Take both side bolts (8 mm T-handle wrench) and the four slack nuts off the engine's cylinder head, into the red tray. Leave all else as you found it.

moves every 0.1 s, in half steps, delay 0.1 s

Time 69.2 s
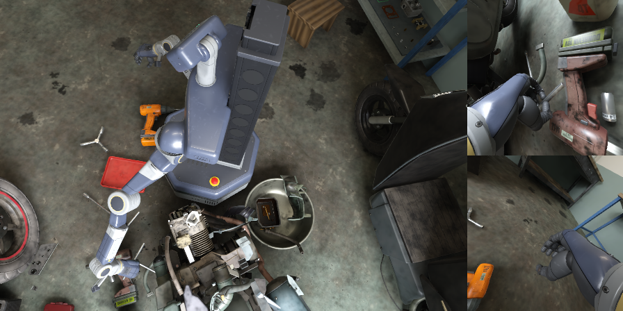C567 R423827502481598505404480522030t515525625i521569625m504569626r488570622l473572609e507825456 L423890263490593534413476542000t519463606i519442608m507455562r490457556l478458551e430792317

L498498502
hold
Lt501490495i502511494
Lt500497498i500504498
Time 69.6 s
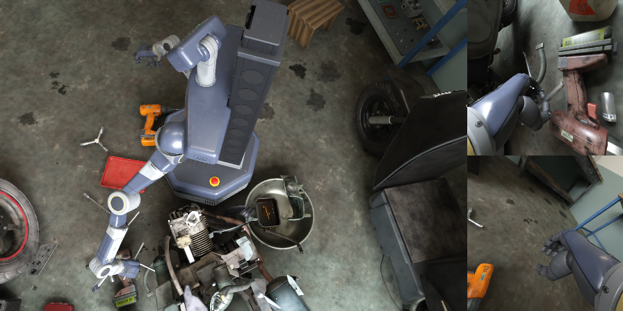C567 R423827502481598505404480522030t515525625i521569625m504569626r488570622l473572609e507825456 L423891263490593535413475542000t519463606i519442608m507455562r490457556l478458551e430792317

Lt500501500i500499500
Lt500502500i500498500
Lt501504501i500496500
Lt501505501i500496500
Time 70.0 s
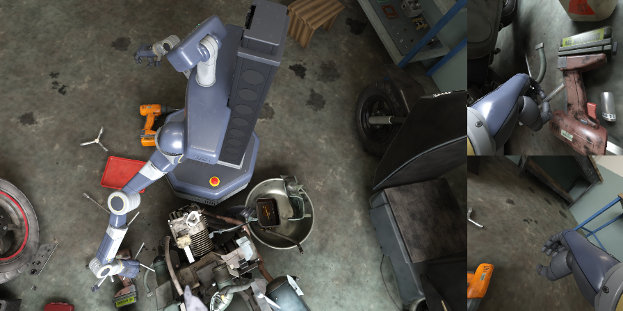C567 R423827502481598505404480522030t515525625i521569625m504569626r488570622l473572609e507825456 L423891263490593535413475542002t519465606i518441608m507455562r490457556l478458551e430792317

Lt499511500i499489499m500501505r500502503l500502503
Lt498509499m500501506r500501503l500501503
Lm499500507r500502506l500501504
Lt498502500m499500506r500501504
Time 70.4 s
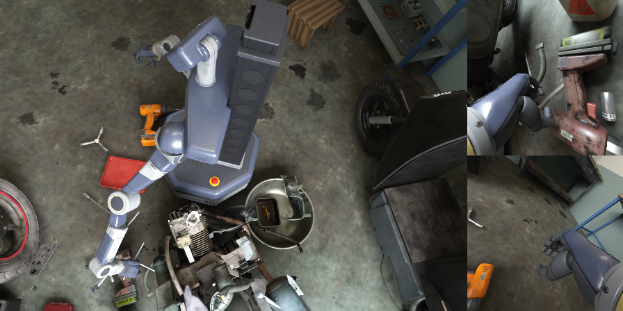C567 R423827502481598505404480522030t515525625i521569625m504569626r488570622l473572609e507825456 L423890263490593534413475542017t518475606i517430607m507456568r490458559l478459553e430792317

Lm500500505l501502504
Lr500500502
Lt500501500m500500502r500500502l501501503
Lr500500502
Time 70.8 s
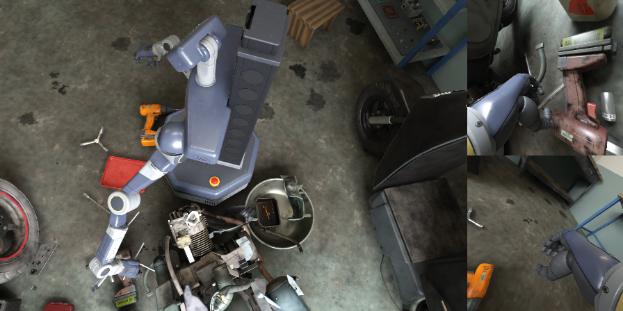C567 R423827502481598505404480522030t515525625i521569625m504569626r488570622l473572609e507825456 L423890263490593534413475542019t517476606i517429607m506456574r490459564l479461558e430792317

Lr500500502l500500502
L500494500
L498468500r500501501
L496440502
L494428503e449464539
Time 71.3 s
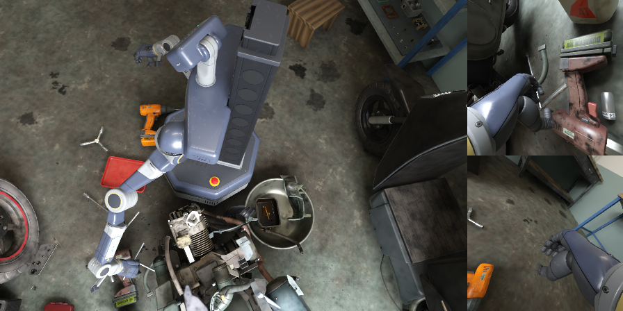C567 R423827502481598505404480522030t515525625i521569625m504569626r488570622l473572609e507825456 L422886263490593534413475542019t517477606i517429607m506456574r490460566l478461560e427791319

L496434504e460464532
L498458504e476478517
hold
hold
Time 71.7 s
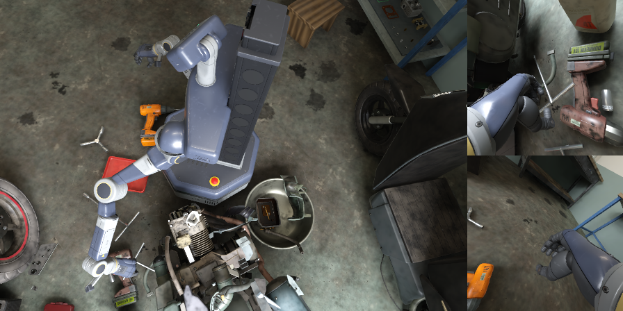C567 R423827502481598504404480522030t515525625i521569625m504569626r488570622l473572609e507825455 L422875263490593534413475542019t517477606i517429607m506456574r490460566l478461560e418784326

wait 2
Lt500502504i499497506m500500504
Lt501511513i500486515m499495522
Lt502523517i502473516m499475542
Lt498530511i506473509m500452542
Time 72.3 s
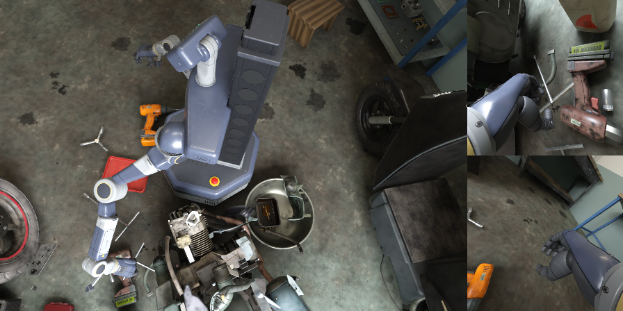C567 R423827502481598505404480522030t515525625i521569625m504569626r488570622l473572609e507825456 L422875263490593534413475542026t517481612i516423616m506456583r490460566l478461560e418784326

Lt498523503i503483501m501451526
Lt497512500i504494499m501466507
Lm501481500
hold
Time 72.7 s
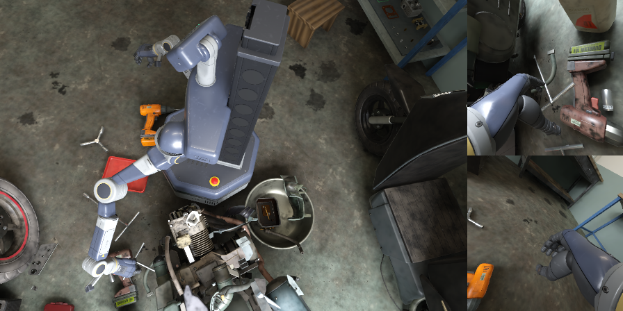C567 R423827502481598505404480522030t515525625i521569625m504569626r488570622l473572609e507825456 L422875263490593534413475542096t516511623i521395624m506403626r490460566l478461560e418784326

Li501499500
Lm500499500
L502498500498504500500t500487501i500509501m500509500
L502498500498512500500t500489501i500514501m500512500
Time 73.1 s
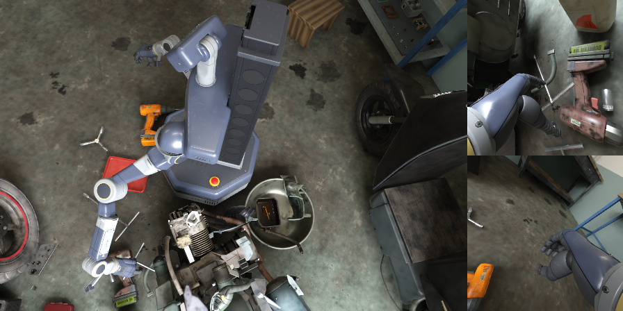C567 R423827502481598505404480522030t515525625i521569625m504569626r488570622l473572609e507825456 L422875263490593534413475542096t515512623i523394624m506394625r490460566l478461560e418784326

L504500500496522500500t500486500i500513500m500512500
L506502501494530501500t500488500i500511500m500512500
L508502503492534501500t500486500i500512500m500512500
L508502503492536501500t500486500i500512500m500512500
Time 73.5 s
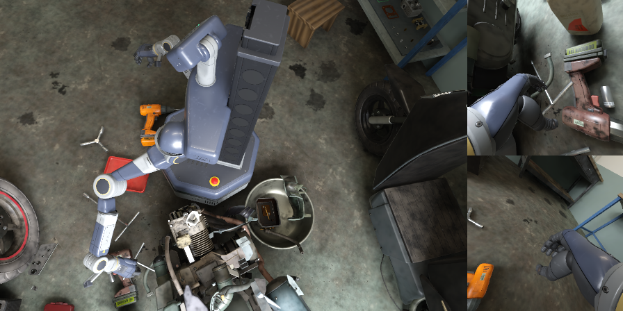C567 R423827502481598505404480522030t515525625i521569625m504569626r488570622l473572609e507825456 L422876263495594533420477555070t515495624i523411625m506409625r490460566l478461560e416786331

L506502503494536499500t500488500i500512500m500512500e491504541
L508502503492536499500t500490500i500511500m500512500
L508502503492536501500t500497500i500505500m500507500
L508502503494536501500t500498500i500504500m500505500
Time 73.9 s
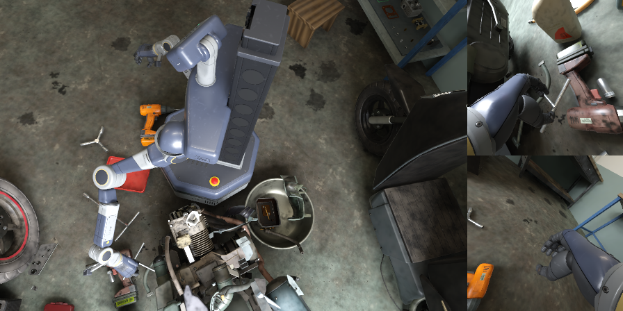C567 R423827502481598505404480522030t515525625i521569625m504569626r488570622l473572609e507825455 L424876264504596528438480576038t515479624i523427626m506425625r490460566l478461560e414787341

L508502503494536499500t500501500i500501500m500501500e495502532
L508502503492536499500t501491498i500506499m500505499r500500499l501500499
L508502503492536501500t500498500i500501500m500502500r500500501l501500500
L508502503492536501500t501491498i500505499m500505499r500500499l500500499
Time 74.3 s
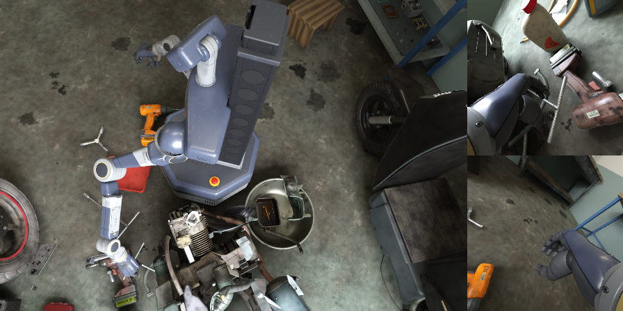C567 R423827502481598505404480522030t515525625i521569625m504569626r488570622l473572609e507825456 L426877264510597521462485591031t515476624i523431625m506430625r490460566l479461560e413789348

L508502505494536501500t500502501i500498500m500499500r500500501l500500501
L508504505494538501500e494492513
L508504503492538499500t499504501m500498501
L508502503492536499500
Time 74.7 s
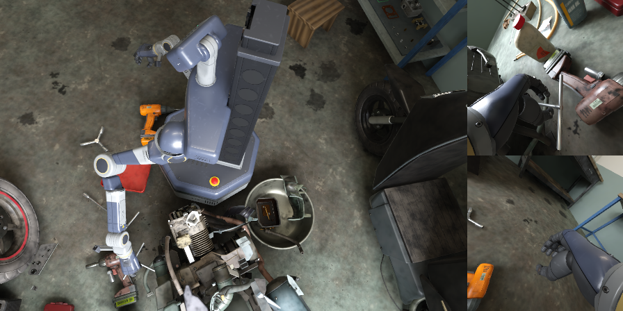C567 R423827502481598505404480522030t515525625i521569625m504569626r488570622l473572609e507825455 L428878264514598512488489599027t515474624i523432625m506431625r490460566l479461560e413788352

L510502503494536499500l500500499
L510504503494536501500
L510504503494538501500
L508502505494538501500
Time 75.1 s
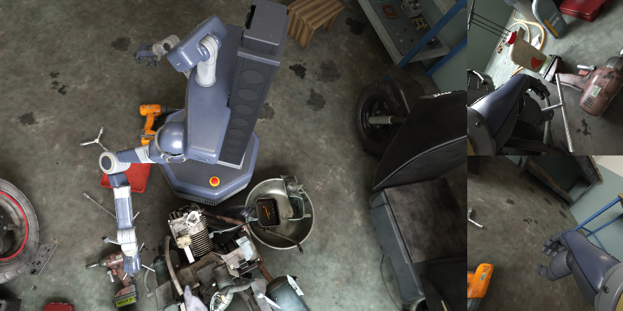C567 R423827502481598505404480522030t515525625i521569625m504569626r488570622l473572609e507825456 L430879265517599503515495599029t515475624i523431625m506431626r490460566l479461560e417795358

L506502505494532501500
L504502502494524501500
L502500500496516502500
L502500500
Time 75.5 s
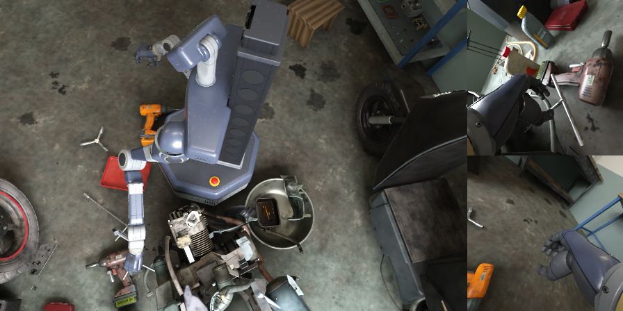C567 R423827502481598504404480522030t515525625i521569625m504569626r488570622l473572609e507825456 L431880265516598494539499592029t515475624i523431625m506431626r490460566l479461559e430808365

hold
hold
hold
L504504498504500504500
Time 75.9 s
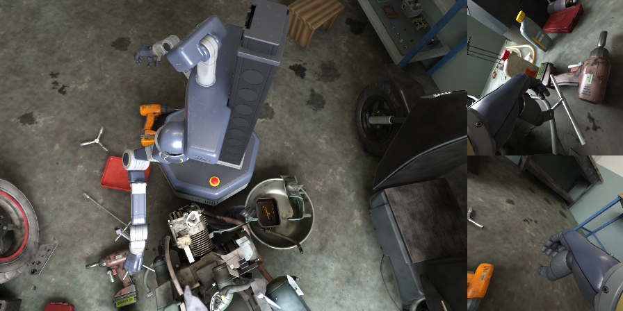C567 R423827502481598504404480522030t515525625i521569625m504569626r488570622l473572609e507825456 L432880265516599493541500591029t515475624i523431625m506431626r490460566l479461559e432809366

L506510499505500511500
L512520497508500517500
L517528496510500523500
L517530496510502521500
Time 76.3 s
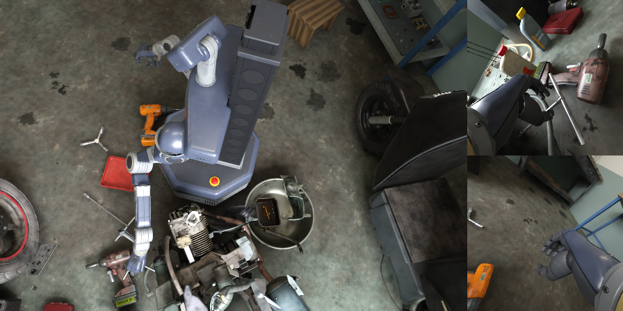C567 R423827502481598504404480522030t515525625i521569625m504569626r488570622l473572609e507825456 L433883265506600498541500591029t515475624i523431625m506431626r490460566l479461559e435812363

L510524497506502515500
L504520498
L502518500
L500512500
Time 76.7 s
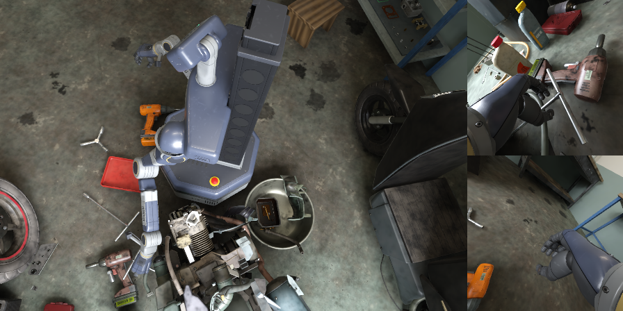C567 R423827502481598504404480522030t515525625i521569625m504569626r488570622l473572609e507825456 L435889264497600501542500591029t515475624i523431625m506431626r490460566l479461559e441816359

L500506500
L502502500
hold
hold
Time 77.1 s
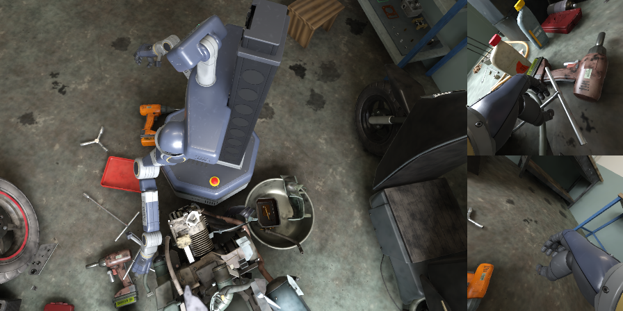C567 R423827502481598504404480522030t515525625i521569625m504569626r488570622l473572609e507825456 L435890264498600501542500591029t515475624i523431625m506431626r490460566l479461559e442816359

hold
Lt500495500i500504500m500505500
hold
Li500504500m500506499
Lt500496500i500504500m500506500
Li500504500m500505500
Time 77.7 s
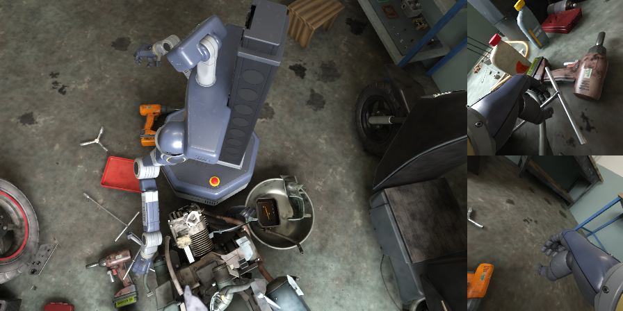C567 R423827502481598504404480522030t515525625i521569625m504569626r488570622l473572609e507825456 L435890264498600501542500591020t515471624i523435625m506436625r490460566l479461559e442816359

Lt500496500i500504500m500505500
Lt500496500i500504500m500506500
Lt500496500i500504500m500500499
Lt500496500i500504500
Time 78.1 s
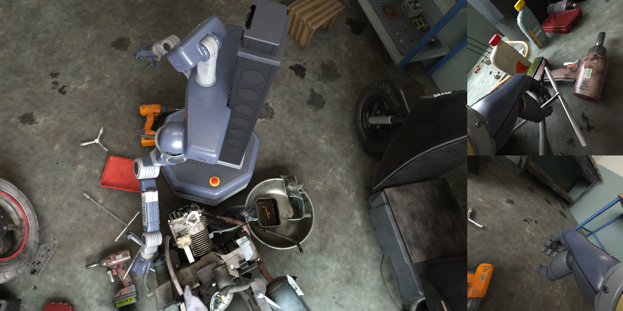C567 R423827502481598504404480522030t515525625i521569625m504569626r488570622l473572609e507825456 L435890264498600501542500591010t515466624i523440625m506442626r490460566l479461559e442816359

Lt500501500i500504500m500498500
Li500505500
Lt501493498i500502499m500502499r500500499
Lt501486496i499504498m500505498r500500497l500499498
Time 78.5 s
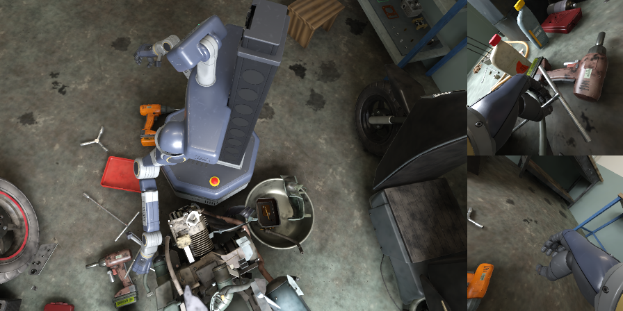C567 R423827502481598504404480522030t515525625i521569625m504569626r488570622l473572609e507825456 L435890264498600501542500591009t515467625i524444626m506441625r490460566l479461559e442816359

Lt502481494i498506497m499507497l501500497
Li498508496r500500497l501499497
Li498509496m500507497r500500497l501499498
Lm500507497r500500497l500500498
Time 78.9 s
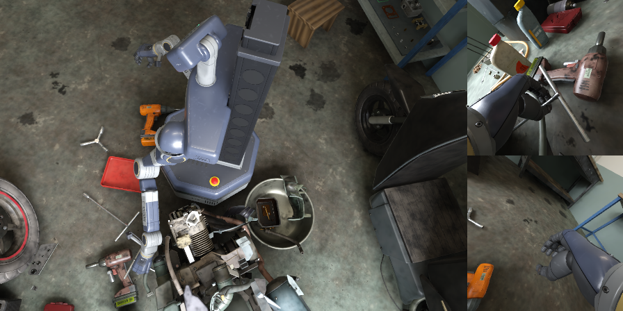C567 R423827502481598505404480522030t515525625i521569625m504569626r488570622l473572609e507825456 L435890264498600501542500591004t515462624i523444625m506443624r490460563l479461557e442816359

L500498500r500500497l500500498
Li499509497r500500497l500500498
Lt503473488i498515494m499512494r500499498l500499498
Lt506459476i496522489m499520489
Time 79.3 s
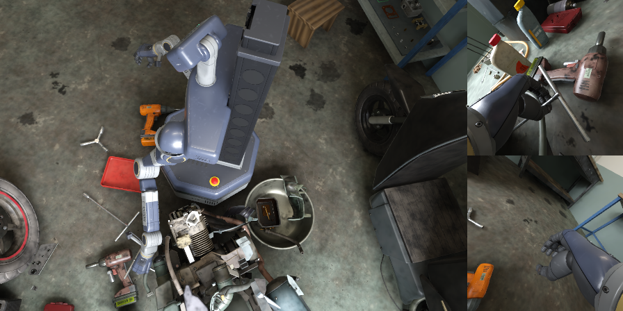C567 R423827502481598505404480522030t515525625i521569625m504569626r488570622l473572609e507825456 L435890264498600501542500591004t515463624i523444625m506443624r490460560l479460554e442816359

Lt507455471i494524487m499522487r500499498l500499498
Li494524487
Li495525487r499499498l500499499
hold
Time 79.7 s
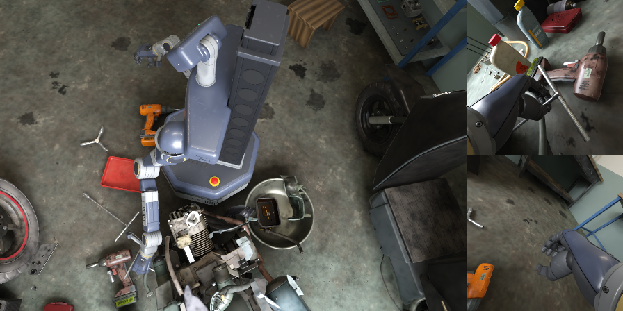C567 R423827502481598505404480522030t515525625i521569625m504569626r488570622l473572609e507825456 L435890264498600501542500591002t515461624i524445625m505443624r490459557l478459552e442816359

Lm499522486r500498499
hold
hold
L500494500e492494499
L500490500498500498500
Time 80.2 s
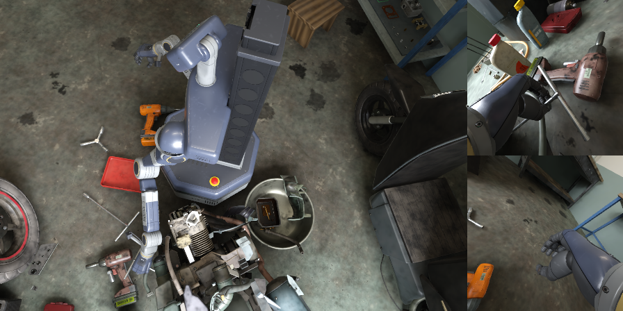C567 R423827502481598505404480522030t515525625i521569625m504569626r488570622l473572609e507825456 L435890264498600501542500591002t515461624i523445625m506444624r490457556l478458551e442816359

L498488500497500492500
L496486502493500487500
L496484502492500483500
L498482502492500481500
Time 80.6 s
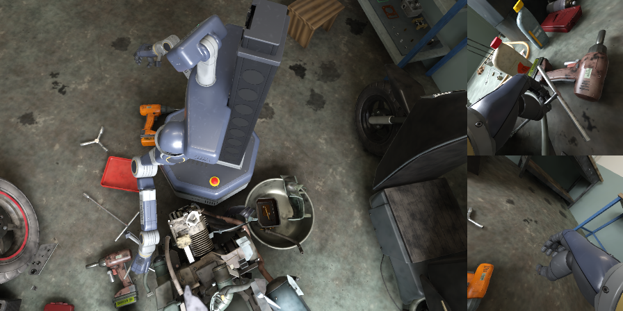C567 R423827502481598505404480522030t515525625i521569625m504569626r488570622l473572609e507825455 L435889264503600498542500591002t515461624i523445625m506444624r490457556l478458551e440815361

L496484502490500481500
L496486502490500481500
L496488502494500485500
L498492500495500489500
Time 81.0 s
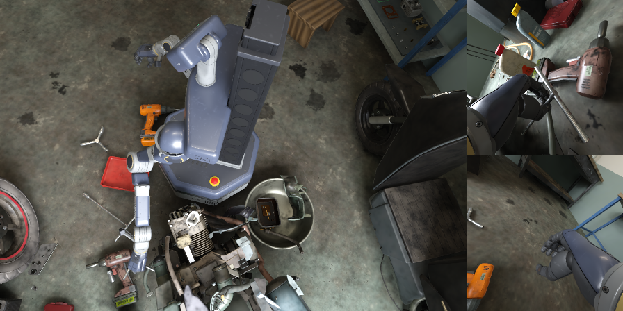C567 R423827502481598505404480522030t515525625i521569625m504569626r488570622l473572609e507825455 L434886265518598492542500591001t515461623i523445625m506444623r490457556l478458551e435811364

hold
L500496500
hold
hold
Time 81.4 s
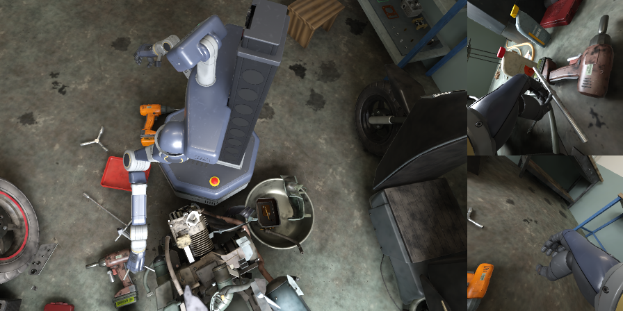C567 R423827502481598505404480522030t515525625i521569625m504569626r488570622l473572609e507825455 L434885264522597490542500591001t514461623i523445625m506444623r490457556l478458551e432810365

hold
L498498502498498496500
L496496502497498492500
L494494503493500487500
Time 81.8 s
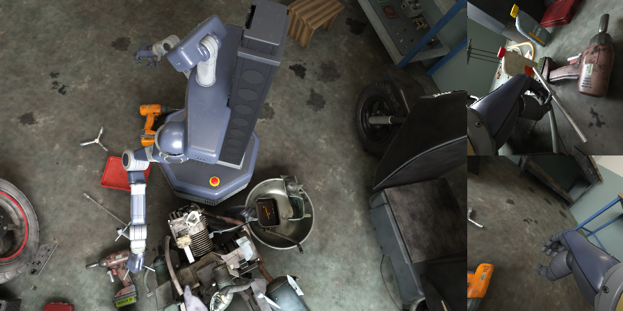C567 R423827502481598505404480522030t515525625i521569625m504569626r488570622l473572609e507825455 L434885265524596489542500591001t514461623i523445625m506444623r490457556l478458551e432809365

L491494505492500485500
L489492507492500483500
L489492505492500481500e443444486
L492492503492500481500e433426468
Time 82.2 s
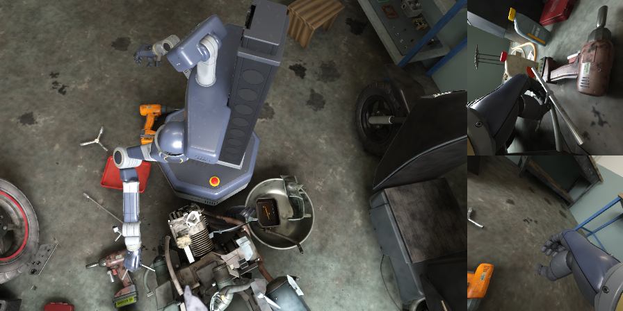C567 R423827502481598505404480522030t515525625i521569625m504569626r488570622l473572609e507825455 L433884266536592484542500591000t514460623i523446625m507444624r490457556l478458551e425803366

L493494505492500481500e421394431
L489494507492502483500t510458472i496522487m498523485e426368385
L479490506492504483500e456388387
L486488502490500481500e485438432
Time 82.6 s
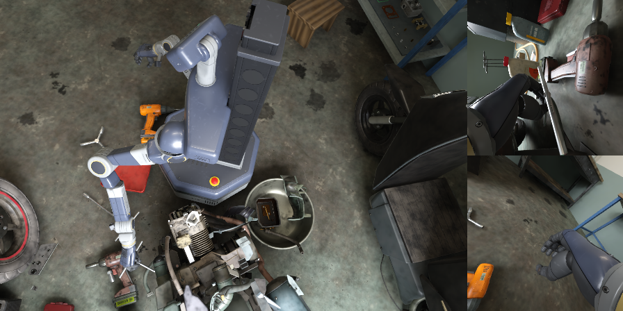C567 R423827502481598505404480522030t515525625i521569625m504569626r488570622l473572609e507825455 L431883266547586478542500591000t511459622i523447624m506443624r490457556l478458551e409782351

L492492503492500481500e498482480
L496494504494500485500t515459474i496520489m499525484e500500502
L498494504495500489500
hold
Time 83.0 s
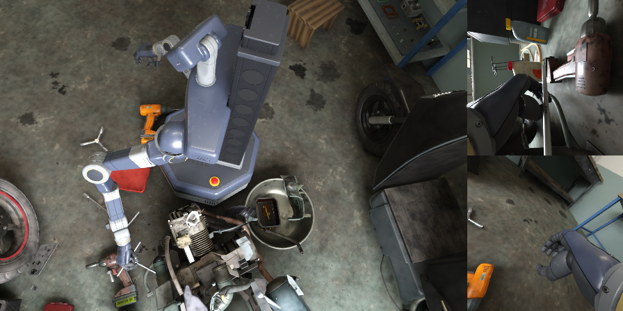C567 R423827502481598504404480522030t515525625i521569625m504569626r488570622l473572609e507824455 L429881267557578474542500591000t509458622i523448624m506443625r490457556l478458551e407774343

hold
hold
Lt516460474m499525483
hold
L502496500
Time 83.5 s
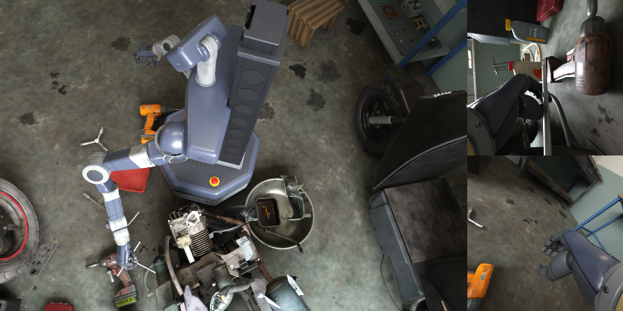C567 R423827502481598505404480522030t515525625i521569625m504569626r488570622l473572609e507825455 L429881267558577474542500591000t510458622i523448624m506443625r490457556l478458551e407774343

hold
Lt517460473i495521488m498526482
hold
hold
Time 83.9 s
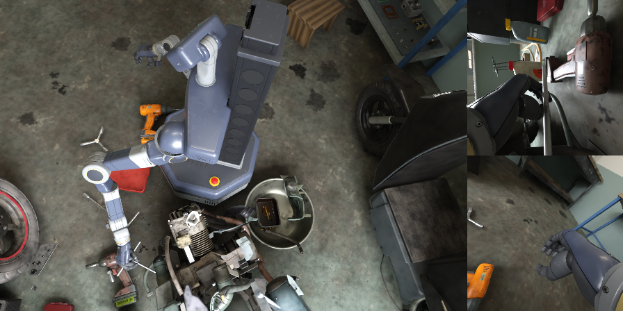C567 R423827502481598505404480522030t515525625i521569625m504569626r488570622l473572609e507825455 L429881267558577474542500591000t510458622i523448624m506443625r490457556l478458551e407774343

L494490503e496498514
L487480507502500502500
L481470510502502504500e489480527
L476464514501502506500e488476533
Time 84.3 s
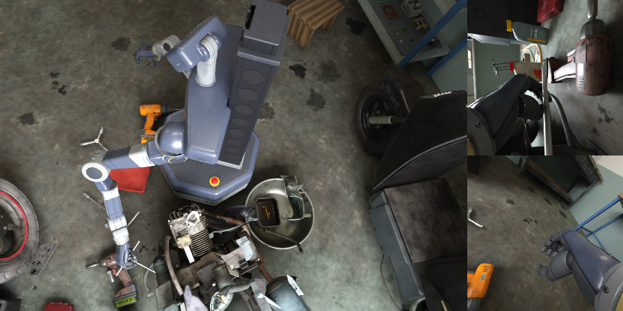C567 R423827502481598505404480522030t515525625i521569625m504569626r488570622l473572609e507825455 L428880268557578474542500591000t511458622i523447624m506443625r490457556l478458551e407773345

L470460515503502506500t518460473m498527481e489470531
L470460515503500506500
L472460515503500506500
L472460515503502506500
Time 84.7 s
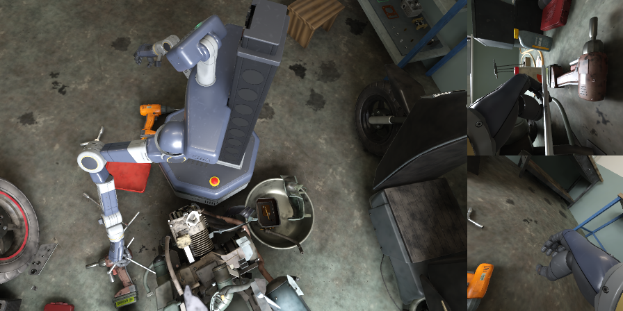C567 R423827502481598505404480522030t515525625i521569625m504569626r488570622l473572609e507824455 L422872271552581475543500590000t511458622i523447624m506443625r490457556l478458551e404767352

L470460515503502506500
L468460517503502506500
L466460520504502504500
L463458524502502504500t519459472
